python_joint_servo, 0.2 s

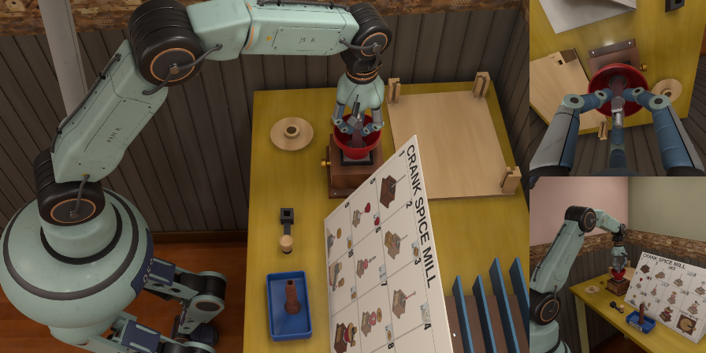R joints -25 26 77 -5 68 -116, 494 229 964, -1 0 -100, -80 61 0, 17, tips 0 -16 146, 14 8 147, -15 8 147. Torso joints 184. Base. Camera 484 -588 1925, -14 57 -81, 99 12 -8
arm.servo_j([-0.439, 0.445, 1.350, -0.084, 1.184, -2.028])
arm.gripper.move(0.017)
arm.move_thumb(0.000, -0.016, 0.146)
arm.move_index(0.014, 0.008, 0.147)
arm.move_middle(-0.015, 0.008, 0.147)
torso.move(0.184)
base.move(0.000, 0.000, 0.000)

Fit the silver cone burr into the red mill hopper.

arm.servo_j([-0.439, 0.447, 1.353, -0.085, 1.182, -2.027])
arm.gripper.move(0.033)
arm.move_thumb(0.000, -0.026, 0.146)
arm.move_index(0.023, 0.013, 0.147)
arm.move_middle(-0.024, 0.013, 0.147)
